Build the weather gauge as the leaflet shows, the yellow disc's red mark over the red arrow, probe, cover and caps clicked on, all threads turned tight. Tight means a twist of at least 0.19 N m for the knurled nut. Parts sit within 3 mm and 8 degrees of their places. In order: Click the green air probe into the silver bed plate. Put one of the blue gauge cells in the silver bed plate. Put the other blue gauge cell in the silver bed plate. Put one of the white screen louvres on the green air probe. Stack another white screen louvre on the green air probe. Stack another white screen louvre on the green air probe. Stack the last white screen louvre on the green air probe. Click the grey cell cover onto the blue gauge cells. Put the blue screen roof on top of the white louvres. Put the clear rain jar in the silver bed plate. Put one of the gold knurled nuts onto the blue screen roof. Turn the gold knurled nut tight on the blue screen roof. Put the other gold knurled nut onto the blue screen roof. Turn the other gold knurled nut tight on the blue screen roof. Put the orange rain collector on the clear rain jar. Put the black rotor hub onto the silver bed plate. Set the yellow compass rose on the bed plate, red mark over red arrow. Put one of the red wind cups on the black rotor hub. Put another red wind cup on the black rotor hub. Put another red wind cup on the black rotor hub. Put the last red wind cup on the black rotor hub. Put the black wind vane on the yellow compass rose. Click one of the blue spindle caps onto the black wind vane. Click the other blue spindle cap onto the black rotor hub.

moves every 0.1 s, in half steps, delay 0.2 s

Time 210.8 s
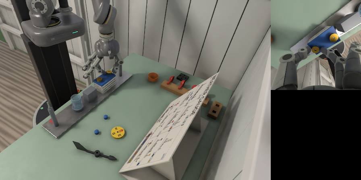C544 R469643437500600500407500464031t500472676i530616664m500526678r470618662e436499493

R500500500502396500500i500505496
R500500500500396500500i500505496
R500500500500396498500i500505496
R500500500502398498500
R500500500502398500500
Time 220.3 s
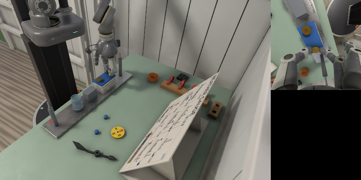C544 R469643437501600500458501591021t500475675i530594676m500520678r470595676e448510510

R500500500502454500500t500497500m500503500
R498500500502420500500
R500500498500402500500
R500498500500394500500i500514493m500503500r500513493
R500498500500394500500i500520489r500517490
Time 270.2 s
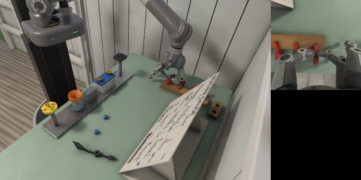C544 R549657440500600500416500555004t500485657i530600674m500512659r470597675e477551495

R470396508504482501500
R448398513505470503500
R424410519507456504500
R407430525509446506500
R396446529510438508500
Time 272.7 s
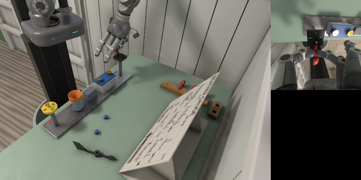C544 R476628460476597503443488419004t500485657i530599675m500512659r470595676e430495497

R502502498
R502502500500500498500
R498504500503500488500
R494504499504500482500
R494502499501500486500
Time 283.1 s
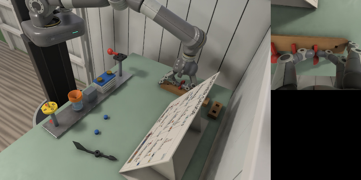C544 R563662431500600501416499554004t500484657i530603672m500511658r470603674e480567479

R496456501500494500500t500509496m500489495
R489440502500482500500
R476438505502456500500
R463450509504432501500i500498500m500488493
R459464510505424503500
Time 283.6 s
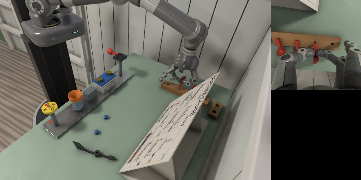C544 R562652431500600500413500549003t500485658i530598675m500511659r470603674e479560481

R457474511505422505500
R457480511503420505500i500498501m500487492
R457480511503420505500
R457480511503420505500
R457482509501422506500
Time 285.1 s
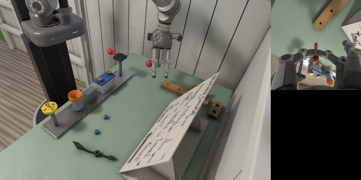C544 R527632441492599489520491402002t500485658i530594676m500511660r470603674e455515486

R455480511495422503500
R455480511496422501500
R454482513496422501500
R455482511496422501500
R455482511496424499500
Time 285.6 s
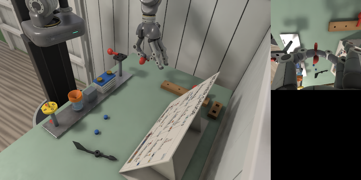C544 R514627444503598481583487445002t500485658i530594676m500511660r470603674e438501485

R455482511497424497500
R457482509497426497500
R459484508498430498500
R464488507498436498500
R468492505498444498500
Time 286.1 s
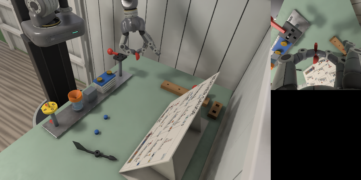C544 R502622447518597484597485517002t500485658i530594676m500511660r470603674e419491482

R470494506500446498500
R470502506500446498500
R470510506501448496500
R477522503500458498500
R487536501500476500500
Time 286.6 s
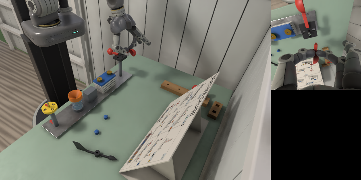C544 R493620449527596496572483567002t500485658i530594676m500511660r470603674e407488480

R496534501502490500500
R500516500
hold
hold
R500502500
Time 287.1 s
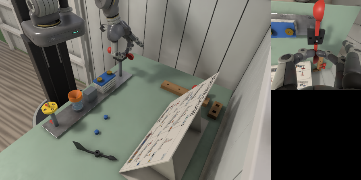C544 R490627450528596502556482581002t500485658i530594676m500511660r470603674e408489475

hold
hold
R500500500498500500500
R500502500
hold
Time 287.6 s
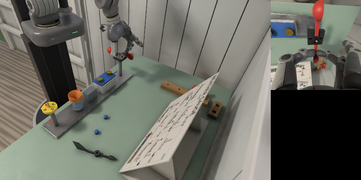C544 R490627450528596502556482581003t500485658i530594676m500511660r470603674e409489475

R498504500500500502500
R498506500
R496508501
hold
R496506501
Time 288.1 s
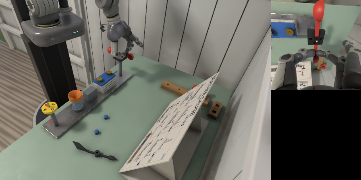C544 R490627450527596501556483581003t500485658i530594676m500511659r470603674e409489476

R502506502498500510500
R504508501496500518500
R504508501497500514500
hold
hold
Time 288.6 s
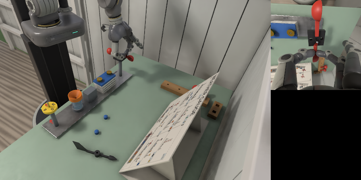C544 R490629450521598500557488582002t500485658i530594676m500511658r470603674e412490476

Rm500491496
Rt500510493m500496500
R500500502495500503500t500509494i500501499
R502498502491500504500t500506496i500504498m500500503r500507495
R503498505486498507500t500505497i500510495m500502504r500510493e513498525
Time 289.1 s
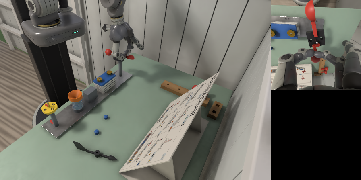C544 R490629450519598500557489582000t500485659i530594676m500505654r470603674e413490476

R501498504484498509500i500512494m500501504r500512492
R503500505482498508500t500506496i500511494m500500503r500512491
R503500505481498510500
R501500504479498510500t500507495i500503498m500498501r500505496
R503498505479498510500t500508495i500499500r500504497
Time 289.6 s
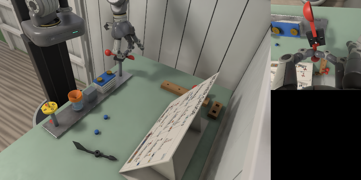C544 R490629451513598487556503583000t500484660i530606671m500506655r470611668e416490481

R503498505484500509500t500508494i500498501m500497500r500503497
R501500504487500505500i500497502m500496500r500502498
Rt500509494i500496502r500502499
R500500502498500502500t500509493i500495503m500495499r500502498
hold
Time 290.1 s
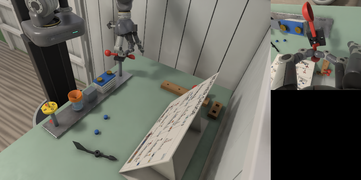C544 R491629451505596472554521581000t500485660i530607670m500505655r470610669e420491486

Rt500510493i500496503m500494499r500502499
Rt500509494i500497502m500497501
Rt500506496i500501500m500500503r500505496
Ri500506496m500501503r500506496
R500496498i500509495m500500503
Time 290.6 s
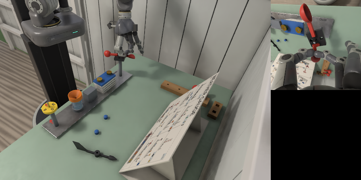C544 R491629452504596471554522581000t500485660i530601674m500505655r470609670e421491487

R500492498502500500500t500507495m500499502r500501499
R505490497504498501500t500508495m500498501r500501499
R516490491508498500500t500508494i500499500m500497500r500499500
R531492488512500501500t500509494r500497502
R546498487516500501500i500498501m500496500r500495503
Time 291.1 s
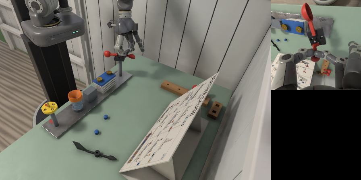C544 R491627451504596472553521582000t500484661i530610669m500505656r470613667e420491486

R560512496518498502500t500509493i500497502m500495499r500493504
R570526509520498500500t500510493i500495503
R569544521520498500500i500494503m500494499r500493504
R559562531520498500500m500496500
R547578539520500500500t500507495i500501500m500499502r500498501
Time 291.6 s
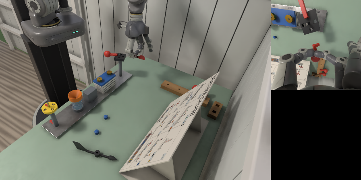C544 R505629451503599487552509585000t500485661i530606671m500505655r470607670e430496479

R536588544516500499500t500506495i500506497m500500502r500504498
R529586537511498498500i500508496r500507496
R528578524t500507495i500506496m500499502r500507496
R518562510
R507546504t500508494i500500499m500497501r500501500
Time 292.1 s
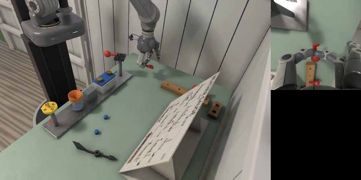C544 R518650461502600503551497586000t500485661i530607670m500505656r470606670e448511471

R500528500i500498501r500498501
R498516500t500509494i500497502m500496500r500497502
R498508500i500496503m500495500
Rt500510493i500495503m500495499r500496502
hold
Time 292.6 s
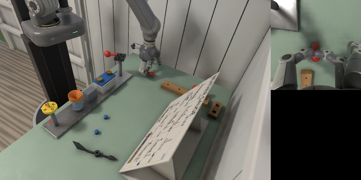C544 R520662462502600503551496586000t500485661i530608669m500505656r470608670e455518469

R500500500i500496502m500496500r500496502
Rt500507495i500501500m500500502r500499500
Ri500504498r500504498
Ri500507496r500507496
R500502500
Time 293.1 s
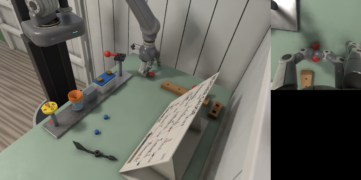C544 R520662462502600503551496586000t500485661i530603672m500505656r470603672e455518469

R500504500t500505496i500502499m500498501r500502499
Rt500501499i500498501m500499500r500498501
Rt500499500i500496502m500501500r500496502
Rt500497500i500497502m500503500
Rt500495500i500501499m500505501r500501500
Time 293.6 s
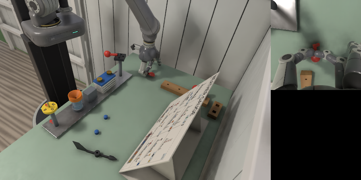C544 R520663462503600503551496586000t500485661i530609669m500505656r470609669e455518469

Rt500492498i500510494m500511503r500510494
Rt500495497i500514490m500511503r500513491
Ri500513490m500509503r500513490
Rr500509492
Ri500503497r500506495
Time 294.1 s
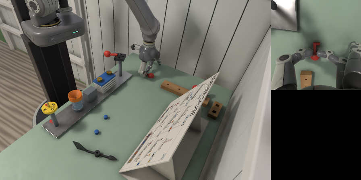C544 R520663462502600503551496586012t500478659i530616665m500514658r470614666e455518469

Rt500499500m500502501
R500496500r500502498
R500492500i500505496
R498484500i500506495
R498480500
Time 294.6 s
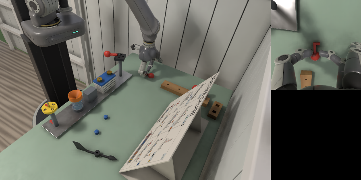C544 R520663462502600503551496586019t500477658i530615665m500520660r470624658e455518469

Ri500505496
R500498500i500505496
Ri500505496
Ri500505495
R500498500500504500500t500501500i500503497m500499500
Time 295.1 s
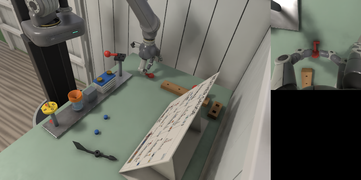C544 R520660462503600503551496586019t500477658i530620661m500520660r470624657e454516469

R500496500498520500500
R500494500498538498500e500492529
R498492502497554497500
R498488502497566497500
R500488500495572497500
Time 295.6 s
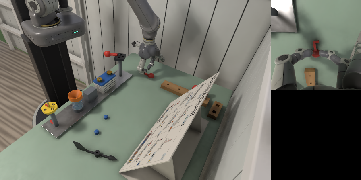C544 R520659462504600502564496577018t500478658i530624657m500519660r470624657e454515472

R498490500494576499500
R500488502494576501500
R500486500494576501500
R500488500494576501500
R500490500496574501500
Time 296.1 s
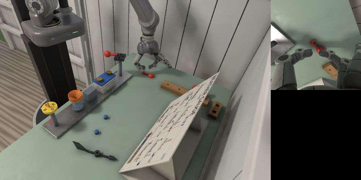C544 R520656462504600494598497518018t500478658i530624657m500519660r470624657e454513486

R502488500495574503500
R502488500495576505500
R502488500495576505500e517522545
R500490500497576505500e516524538
R500490498497576503500
